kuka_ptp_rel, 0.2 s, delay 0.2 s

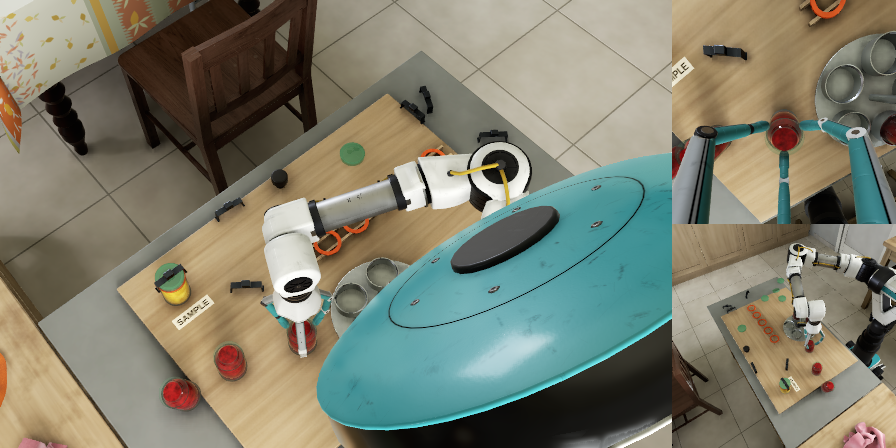R joints 111 44 -106 110 -83 81 39, 472 -122 87, 0 0 -100, -91 -42 0, 51, tips 0 -32 198, 28 17 199, -27 16 199. Torso joints 261. Base. Camera 36 170 1461, 36 -32 -88, -67 -75 0

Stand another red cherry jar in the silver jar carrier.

PTP_REL {A1 1.60, A2 6.19, A3 -0.02, A4 0.15, A5 0.23, A6 2.45, A7 -0.67}
GRIP(36.1)
